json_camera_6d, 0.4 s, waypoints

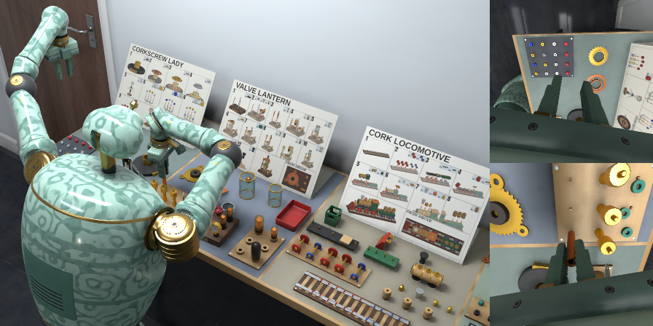R -274 33 1966, -2 80 60, -37 56 -74, 12. L -642 -318 2074, -3 80 60, 75 -38 54, 28. Base. Camera 1299, 2 -80 -60
{"right": {"position": [-0.274, 0.033, 1.966], "rotation": [0.928, 0.238, -0.286, -0.372, 0.556, -0.744], "gripper": 0.012}, "left": {"position": [-0.642, -0.318, 2.074], "rotation": [-0.664, -0.464, 0.586, 0.747, -0.380, 0.545], "gripper": 0.028}, "base": [0.000, 0.000, 0.000]}

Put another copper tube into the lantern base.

{"right": {"position": [-0.264, -0.019, 1.905], "rotation": [0.928, 0.239, -0.286, -0.372, 0.556, -0.743], "gripper": 0.000}, "left": {"position": [-0.642, -0.318, 2.074], "rotation": [-0.664, -0.465, 0.586, 0.747, -0.381, 0.545], "gripper": 0.028}, "base": [0.000, 0.000, 0.000]}
